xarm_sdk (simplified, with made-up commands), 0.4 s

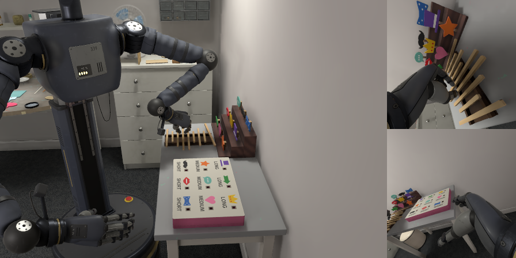R 545 -212 126, -39 80 -46, 88 47 8, 96, tips 15 -12 123, 21 106 124, 4 106 125, -13 107 122, -28 104 102. L 220 350 52, -43 39 -82, -67 -75 0, 3, tips 15 -33 125, 16 -60 126, 6 -43 74, -10 -41 66, -21 -39 60. Base. Camera 1164 -497 719, -64 62 -46, 70 71 -1
right.set_servo_cartesian([544.7, -211.5, 125.5, 170.0, -62.1, 127.3])
right.set_gripper_position(850)
right.move_thumb(15.0, -12.1, 123.1)
right.move_index(21.1, 105.7, 124.2)
right.move_middle(4.0, 106.3, 125.3)
right.move_ring(-12.5, 106.7, 121.6)
right.move_little(-28.1, 104.4, 102.2)
left.set_servo_cartesian([220.2, 349.7, 51.7, -179.8, 35.1, -41.7])
left.set_gripper_position(27)
left.move_thumb(14.5, -33.5, 124.8)
left.move_index(15.7, -59.6, 125.5)
left.move_middle(6.1, -43.5, 74.2)
left.move_ring(-9.6, -40.6, 66.1)
left.move_little(-21.3, -38.8, 59.8)
base.move(0.0, 0.0, 0.0)

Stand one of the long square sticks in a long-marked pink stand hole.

right.set_servo_cartesian([544.6, -211.4, 125.7, 170.0, -62.1, 127.3])
left.set_servo_cartesian([223.0, 349.7, 35.8, -179.8, 35.1, -41.7])
left.move_thumb(14.7, -33.6, 124.8)
left.move_index(15.5, -59.8, 125.5)
left.move_middle(5.8, -43.3, 73.9)
left.move_little(-21.1, -38.9, 59.8)
base.move(-0.1, 0.0, 0.0)
